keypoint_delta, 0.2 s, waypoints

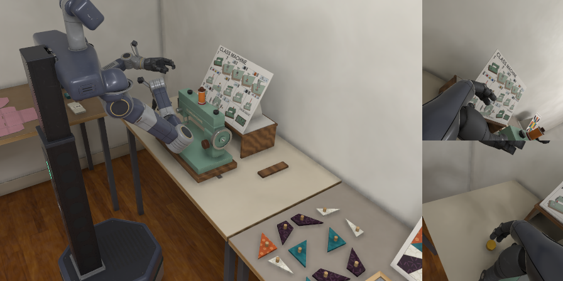R -267 963 1682, -35 93 5, 42 11 90, 80, tips 15 -2 124, 23 91 125, 6 95 125, -10 40 67, -21 39 60. L -220 786 1823, 54 0 -84, -84 -2 -54, 62, tips 15 -8 125, 24 -85 126, 6 -85 126, -10 -40 66, -22 -39 60. Base. Camera 1879, 0 56 83, 100 -1 0

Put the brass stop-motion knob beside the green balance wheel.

R497518523534513510523504482t500505500i500489500m500487500r500500501l501499500 L500500500500500501500500501t500500500i500500500m500500500r500500500l500500500 B500500500
